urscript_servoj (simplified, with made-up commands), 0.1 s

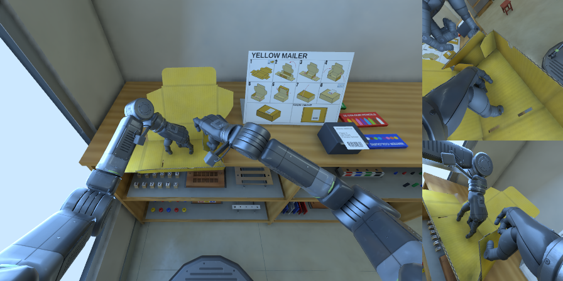R joints 45 26 -55 112 24 -56 31, 494 26 118, 33 27 -90, 71 56 43, 27, tips 15 18 106, 16 76 108, 6 43 74, -10 40 66, -22 39 60. L joints 43 14 -21 74 61 -95 -67, 512 118 17, 1 0 -100, 0 100 0, 42, tips 15 -8 124, 15 -86 125, 6 -44 73, -9 -40 65, -21 -40 58. Torso joints 303. Base. Head 0 47. Camera 86 -1 571, 66 0 -75, 0 -100 0
right: servoj([0.7888, 0.4497, -0.9684, 1.9576, 0.4124, -0.9771, 0.5462])
right: rq_move(184)
right: set_thumb([0.015, 0.018, 0.106])
right: set_index([0.016, 0.076, 0.108])
right: set_middle([0.006, 0.043, 0.074])
right: set_ring([-0.010, 0.040, 0.066])
right: set_little([-0.022, 0.039, 0.060])
left: servoj([0.7440, 0.2494, -0.3654, 1.2884, 1.0652, -1.6588, -1.1639])
left: rq_move(143)
left: set_thumb([0.015, -0.008, 0.124])
left: set_index([0.015, -0.086, 0.125])
left: set_middle([0.006, -0.044, 0.073])
left: set_ring([-0.009, -0.040, 0.065])
left: set_little([-0.021, -0.040, 0.058])
set_torso([0.303])
set_base([0.000, 0.000, 0.0000])
set_head([-0.0004, 0.8196])

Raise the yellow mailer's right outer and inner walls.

right: servoj([0.7816, 0.4362, -0.9733, 1.9466, 0.3944, -0.9722, 0.5501])
right: rq_move(183)
right: set_thumb([0.017, 0.017, 0.106])
right: set_ring([-0.010, 0.040, 0.067])
right: set_little([-0.021, 0.039, 0.060])
left: servoj([0.7328, 0.2502, -0.3673, 1.2736, 1.0629, -1.6502, -1.1788])
left: rq_move(130)
left: set_thumb([0.015, -0.004, 0.124])
left: set_index([0.016, -0.089, 0.125])
left: set_ring([-0.010, -0.040, 0.065])
set_base([0.000, 0.000, 0.0001])
